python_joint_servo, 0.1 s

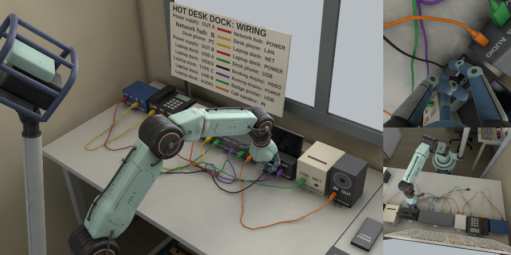R joints 18 25 72 12 57 -24, 621 -157 42, 25 3 -97, 97 2 25, 24, tips 0 28 102, 17 2 148, -14 2 148. Torso joints 41. Base. Camera -504 -884 1179, 59 56 -58, 65 -76 -7
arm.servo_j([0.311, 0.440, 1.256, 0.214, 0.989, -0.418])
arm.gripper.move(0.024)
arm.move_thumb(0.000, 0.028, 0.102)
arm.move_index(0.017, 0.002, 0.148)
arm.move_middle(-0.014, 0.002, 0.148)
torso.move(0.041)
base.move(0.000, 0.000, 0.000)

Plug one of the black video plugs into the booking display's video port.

arm.servo_j([0.293, 0.440, 1.255, 0.177, 0.975, -0.314])
arm.gripper.move(0.009)
arm.move_index(-0.007, 0.004, 0.138)
arm.move_middle(0.007, 0.003, 0.139)
